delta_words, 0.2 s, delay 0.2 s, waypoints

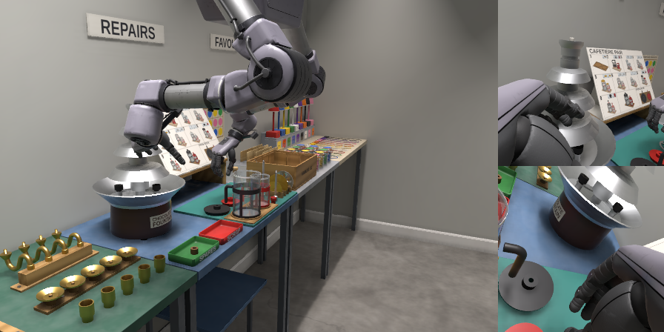R -90 379 1496, 0 100 0, -83 0 -56, 16, tips 15 31 124, 22 62 125, 5 62 125, -11 40 66, -27 37 59. L -211 211 1053, 38 68 63, 69 25 -68, 96, tips 15 11 123, 26 -103 125, 5 -104 125, -16 -104 122, -40 -101 104. Base. Camera 513, 0 23 97, 100 -1 0

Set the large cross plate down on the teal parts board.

R right 1 tipaway 0 open 2t500500501i500502499m500500500r500500500l500500500 L right 0 tipaway 0t500500501i500498500m500500500r500500500l500500501 B500500501
